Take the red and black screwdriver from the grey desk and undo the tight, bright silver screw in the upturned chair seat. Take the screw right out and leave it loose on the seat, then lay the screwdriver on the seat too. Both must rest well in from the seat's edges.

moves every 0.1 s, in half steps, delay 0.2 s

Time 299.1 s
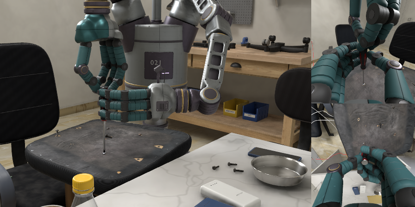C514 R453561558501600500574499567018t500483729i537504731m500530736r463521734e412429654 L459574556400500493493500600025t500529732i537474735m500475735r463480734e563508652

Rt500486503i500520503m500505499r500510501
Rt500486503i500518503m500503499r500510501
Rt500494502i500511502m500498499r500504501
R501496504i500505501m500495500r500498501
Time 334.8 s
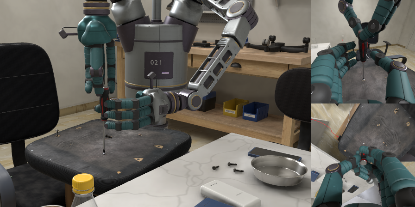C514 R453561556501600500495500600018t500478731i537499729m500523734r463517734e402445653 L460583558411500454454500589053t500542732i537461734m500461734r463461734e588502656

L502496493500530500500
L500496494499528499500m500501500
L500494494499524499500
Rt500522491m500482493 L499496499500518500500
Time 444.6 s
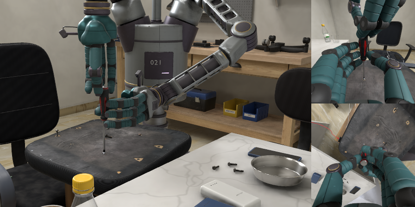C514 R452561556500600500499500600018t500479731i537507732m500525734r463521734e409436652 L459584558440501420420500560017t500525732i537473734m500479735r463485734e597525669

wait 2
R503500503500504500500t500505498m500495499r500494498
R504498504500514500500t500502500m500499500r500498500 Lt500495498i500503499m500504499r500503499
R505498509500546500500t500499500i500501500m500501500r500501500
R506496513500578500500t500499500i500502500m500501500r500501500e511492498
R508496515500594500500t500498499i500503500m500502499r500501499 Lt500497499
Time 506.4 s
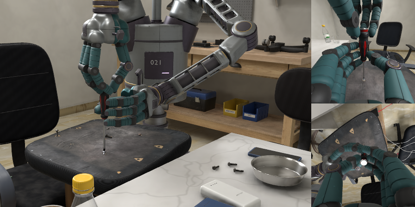C514 R459560555499600500425499434020t500478731i537506732m500526735r463518734e443418651 L459582558440501420420500560018t500526732i537474734m500479735r463485735e597524668

R505502517500392497500
R501502516500390497500
R498502515501392499500
R496502514501394499500
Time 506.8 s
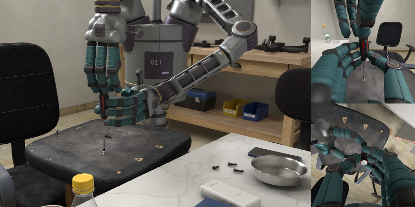C514 R460560557499600499498499400020t500478731i537506732m500526735r463518734e435417653 L459583559440501420420500560019t500526732i537474734m500479735r463485735e597524669

R498502515501394499500
R494502511501396499500
R491502508501396499500e456532496
R491502508501398499500
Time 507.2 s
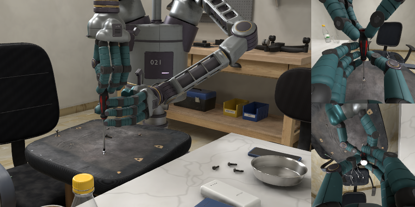C514 R458560559499600499570500429020t500478731i537506732m500526735r463518734e427419654 L459583559440500420420500560019t500526732i537474734m500479735r463485735e598525669

R490502506501400499500
R491502502501400499500
R493502501501400499500
R494502500499400499500
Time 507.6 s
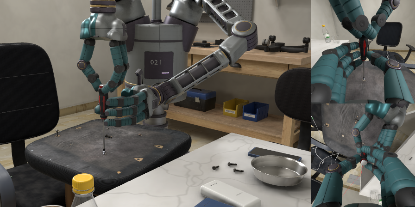C514 R455560560499600500600501497020t500478731i537506732m500526735r463518734e419423654 L459583559440500420420500560018t500526732i537474734m500479735r463486734e598525669

R492502497499402499500 L499494501
R495502494500404500500
R499502493500404500500e484546488
R498502491500404500500t500509497m500491497
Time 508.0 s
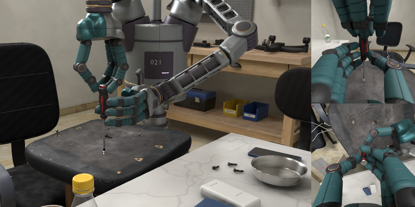C514 R453560559500600500576500565020t500478731i537506732m500526735r463518734e413428654 L459582559440501420420500560018t500526732i537474734m500479735r463485734e598524669

R500502492500404500500
R503502492500404500500e488550487
R506502495499428501500e489544488
R503502497499468501500e496528493
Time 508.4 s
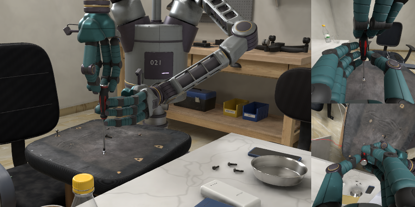C514 R453560556500600500513499599020t500478731i537506732m500526735r463518734e409435653 L459582558440501420420500560018t500526732i537474734m500479735r463485735e598524668

hold
hold
R503502503499504499500t500506498m500494498r500496499
R504500504500514500500t500502500m500498500r500499500
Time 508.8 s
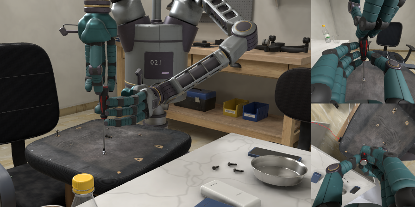C514 R453560556500600500499500600020t500478731i537506732m500526735r463518734e408437652 L459582558440500420420500560019t500526732i537474734m500479735r463485735e598524669

R504498510500546500500t500499500i500501500m500501500r500501500
R505496517500578500500t500499500i500502500m500502500r500501500
R506494519500592500500t500498500i500503500m500502500r500501500
R508494515500594500500t500498499i500503500m500503499r500502499
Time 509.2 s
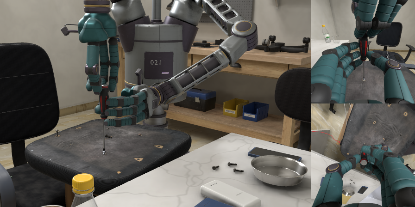C514 R453560557500600500532500595024t500475732i537507732m500527735r463520735e408434653 L459582559440501420420500560018t500525732i537474735m500479736r463485735e598524668

R509494513503594500500t500494500i500510501m500506500r500507500
R511494512503596500500t500490500i500520502m500509500r500510500
R511494509500598500500t500490499i500519502m500505500
R512496508500598500500t500495500m500501500r500505500e527490494
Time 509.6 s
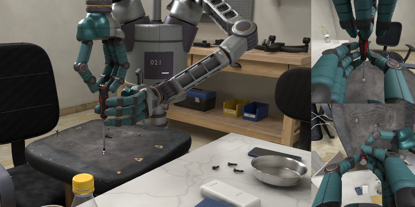C514 R455560560501600500591500540039t500468732i537521733m500535735r463527734e412427654 L459582558439501420420500561018t500525732i537474734m500479736r463485735e598524668

R512494505501598499500t500499500i500506501m500497500e529494493
R514494504503596500500t500502501m500496500e535498491
R514494501501596501500t500502500r500501500
R513496499501598501500
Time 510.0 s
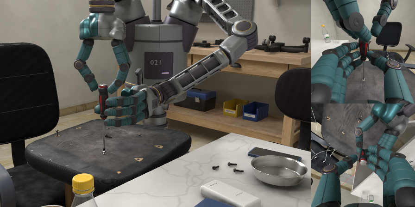C514 R457559560501600500597499476040t500465732i537530734m500533735r463530734e418423654 L459582559439501420420500561018t500525732i537474734m500479736r463485735e598524668

R513496496500600500500
R512496495500600500500
R509494492500600500500
R506494492500602500500
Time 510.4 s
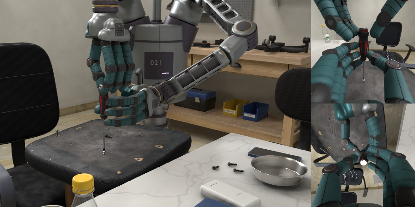C514 R459560559500600500552500415037t500466732i537531734m500532735r463531734e427420653 L459582558439501420420500561018t500525732i537474734m500479736r463485735e598524668

R505496490500604500500e530510489
R503498489499604499500e530510489
R499496490499606499500e535506491
R498496491500606500500e537508491
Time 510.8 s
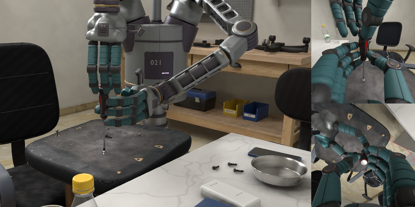C514 R460560556500600500475500403037t500466732i537531734m500532735r463531734e434419652 L459582558440501420420500560018t500525732i537474734m500479736r463485735e598524668

R495494491500606500500e535508491
R492496491499606501500e533508492
R489496494499606501500e533506495
R490496498499606501500
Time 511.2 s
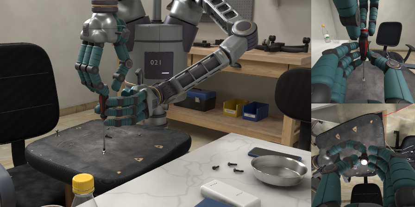C514 R458559554500600501412501453037t500466732i537531734m500532735r463531734e441419651 L459582558439501420420500561018t500525732i537474734m500479736r463485735e598524668

R487496501499606501500
R489496502499606501500
R488496505500606500500
R490496509500604500500
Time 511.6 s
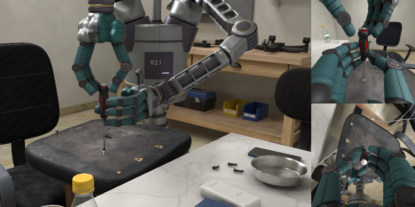C514 R456559553501600500406501533037t500466732i537531734m500531735r463531734e448417651 L459582558439501420420500561018t500525732i537474734m500479736r463485735e598524668

R491496511499604501500
R492496512500606503500
R494494511500594503500e533506498
R497496508500552503500
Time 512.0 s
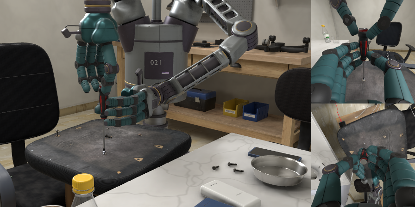C514 R453559555501600500460501592037t500466732i537531734m500531735r463531734e455415652 L459582559439501420420500561018t500525732i537474734m500479736r463485735e598524668

Lt500497499m500504498r500503499
R500496503501498501500
hold
hold
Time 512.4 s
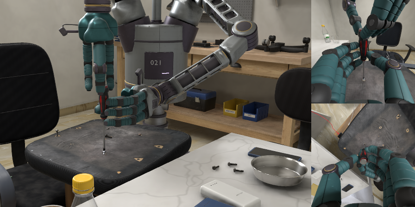C514 R453559556500600500483500598037t500466732i537531734m500531735r463531734e457415653 L459582559439501420420500561018t500526732i537474734m500479735r463485735e598524668

hold
R499496501
R496496501e509514492
Re510514494
hold
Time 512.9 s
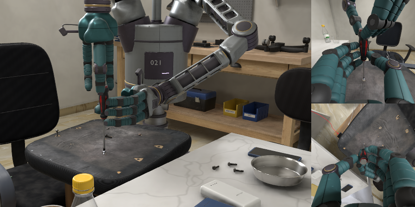C514 R452559555500600500482500598037t500466732i537531734m500531735r463531734e458415653 L459582558439501420420500561018t500526732i537474734m500480735r463485735e598524668

hold
hold
Rt500502500i500497500m500497500r500497500
Rt500505500i500495500m500495500r500495500
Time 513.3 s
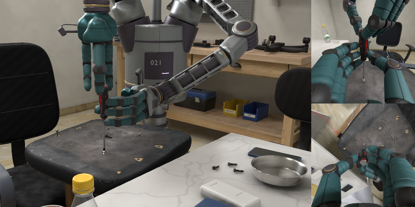C514 R452559555500600500482500598037t500466732i537530734m500531735r463531734e458415653 L459582558439501420420500561018t500526732i537474734m500480735r463485735e598524668

Rm500495500
Rt500504500i500495500m500495500r500495500
Rt500504500i500495500m500495500r500495500
Rt500504500i500495500m500499500r500495500
Rt500504500i500495500r500495500
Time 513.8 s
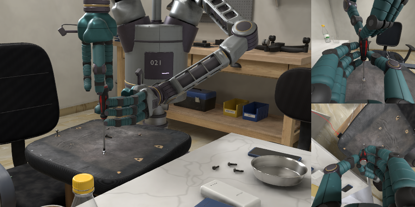C514 R452559556500600500482500598026t500471732i537524734m500526735r463525734e458415653 L459582558439501420420500561018t500526732i537474734m500479735r463485735e598524668

Rt500504500i500495500r500495500
Rt500504500i500495500r500495500
Rt500504500i500495500r500499500
Rt500499500i500495500
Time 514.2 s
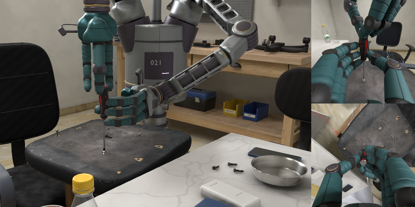C514 R452559556500600500482500598023t500475732i537518735m500526735r463520735e458415653 L459582558439501420420500561018t500526732i537474734m500479735r463485735e598524668

Ri500495500 Lm500502499
Ri500495500
Ri500495500
Rt500505499i500499499m500497499r500497499
